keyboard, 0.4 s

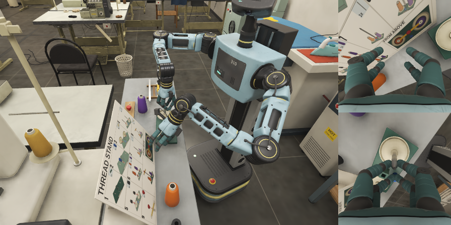R -9 657 806, 0 100 0, 86 0 51, 7, tips 18 -12 130, 19 11 131, -19 6 130, -19 -5 130. L -40 624 522, -46 88 -11, 51 37 78, 46, tips 19 31 131, 19 -31 131, -19 -31 131, -19 31 131. Base. Camera 754, 0 66 76, 100 -1 0

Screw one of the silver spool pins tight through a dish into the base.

R> a15 w1 i1 e48 x7
